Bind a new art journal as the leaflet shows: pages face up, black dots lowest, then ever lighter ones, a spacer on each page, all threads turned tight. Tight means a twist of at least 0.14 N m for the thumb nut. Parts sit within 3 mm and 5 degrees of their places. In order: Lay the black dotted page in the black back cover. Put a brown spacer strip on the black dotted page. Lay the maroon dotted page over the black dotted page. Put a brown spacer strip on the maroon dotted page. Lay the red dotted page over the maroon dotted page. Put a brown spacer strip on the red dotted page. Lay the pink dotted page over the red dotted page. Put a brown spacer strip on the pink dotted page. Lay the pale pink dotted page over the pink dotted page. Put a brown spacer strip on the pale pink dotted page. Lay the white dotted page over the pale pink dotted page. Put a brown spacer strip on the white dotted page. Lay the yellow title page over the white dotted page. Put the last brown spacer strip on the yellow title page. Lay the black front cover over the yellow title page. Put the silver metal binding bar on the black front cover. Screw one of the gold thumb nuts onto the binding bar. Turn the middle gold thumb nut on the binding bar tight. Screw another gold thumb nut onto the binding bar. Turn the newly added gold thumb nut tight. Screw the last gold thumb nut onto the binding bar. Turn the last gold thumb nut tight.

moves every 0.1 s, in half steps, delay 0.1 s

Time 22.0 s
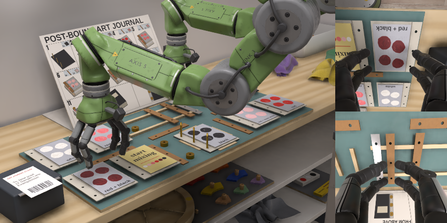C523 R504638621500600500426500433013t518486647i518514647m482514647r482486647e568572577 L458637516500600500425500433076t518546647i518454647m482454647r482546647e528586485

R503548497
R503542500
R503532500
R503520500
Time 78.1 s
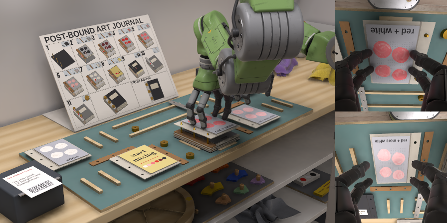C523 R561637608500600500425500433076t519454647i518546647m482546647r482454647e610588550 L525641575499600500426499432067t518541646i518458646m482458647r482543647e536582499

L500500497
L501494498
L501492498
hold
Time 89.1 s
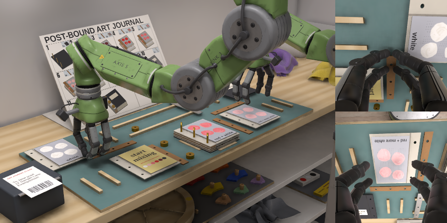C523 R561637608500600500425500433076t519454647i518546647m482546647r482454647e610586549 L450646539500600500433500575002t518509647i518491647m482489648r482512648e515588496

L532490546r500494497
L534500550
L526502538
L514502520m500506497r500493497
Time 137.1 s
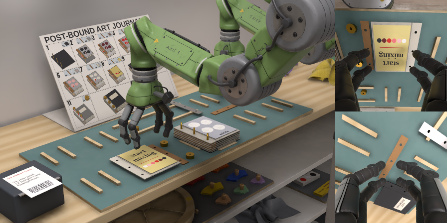C523 R545637628501600500408500540019t519483647i518517646m482517646r482482646e593588569 L484637538500600500425500433076t518546647i518454647m482454647r482546647e537580483

R501498498500566500500
R501498498500542500500
R501498498500520500500
R501500498
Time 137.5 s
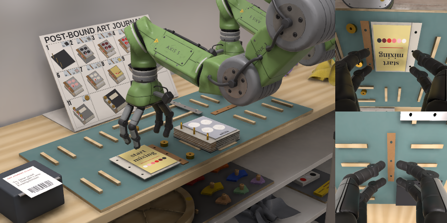C523 R545636628500600500432500574019t519483647i518517646m482517646r482482646e593589569 L484637538500600500425500433076t518546647i518454647m482454647r482546647e537580483

hold
hold
R501498498500488500500
R501498498500472500500
R501500498500446500500
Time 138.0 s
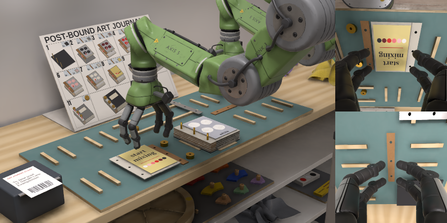C523 R545637628500600500431500572019t519483647i518517646m482517646r482482646e593589569 L484637538500600500425500433076t518546647i518454647m482454647r482546647e537580483

R501500498500424500500
R501498498500412500500
R501498498499410502500
R501498498499410502500
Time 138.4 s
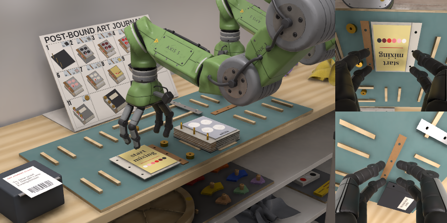C523 R545637628501600500405500532019t519483647i518517646m482517646r482482646e593588569 L484637538500600500425500433076t518546647i518454647m482454647r482546647e537580483

R501498498500410500500
R501498498502410501500
R501500498500410500500
R501498498500410500500
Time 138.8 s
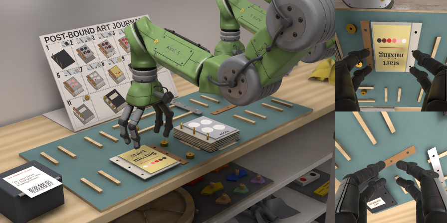C523 R545637628500600500405500468019t519483647i518517646m482517646r482482646e594587569 L484637538500600500425500433076t518546647i518454647m482454647r482546647e537580483

R500498497500410500500
R500498497500410500500
R501500498500408500500
R500500500502408501500
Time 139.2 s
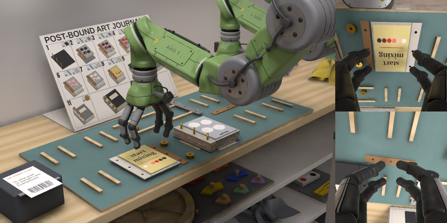C523 R545637627500600500444500417019t519483647i518517646m482517646r482482646e594585569 L484637538500600500425500433076t518546647i518454647m482454647r482546647e537580483

R501498498502410501500
R501498498500410500500
R501498498500410500500
R501498498500410500500
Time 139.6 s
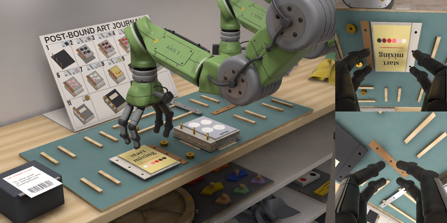C523 R545637627500600500505500400019t519483646i518517646m482517646r482482646e594584569 L484637538500600500425500433076t518546647i518454647m482454647r482546647e537580483

R501500498500414500500
R501500498500432500500
R501498498502458501500
R501498498502480501500
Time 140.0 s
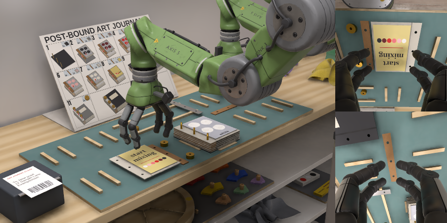C523 R545637628500600500560500420019t519483646i518517646m482517646r482482646e594582569 L484637538500600500425500433076t518546647i518454647m482454647r482546647e537580483

R501498498
Re497480500
hold
hold
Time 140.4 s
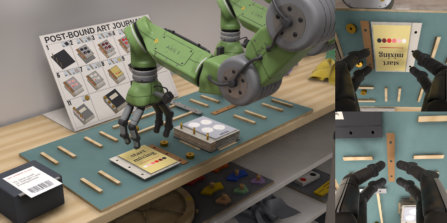C523 R545637627500600500567500426019t519483647i518517646m482517646r482482646e594581568 L484637538500600500425500433076t518546647i518454647m482454647r482546647e537580483

hold
R501516498
R501536498
R503552500
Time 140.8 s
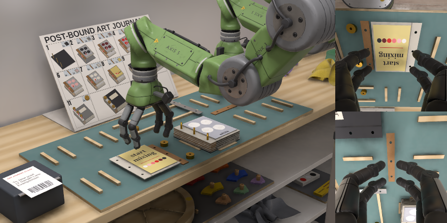C523 R545638627500600500567500426019t519483647i518517646m482517646r482482646e594581568 L484637538500600500425500433076t518546647i518454647m482454647r482546647e537580483

R502556501
R503550500
R501538498
R501524498
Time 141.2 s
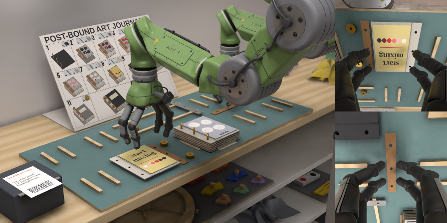C523 R545649628500600500567500426019t519483646i518517646m482517646r482482646e594584568 L484637538500600500425500433076t518546647i518454647m482454647r482546647e537580483

R501514498
hold
hold
hold
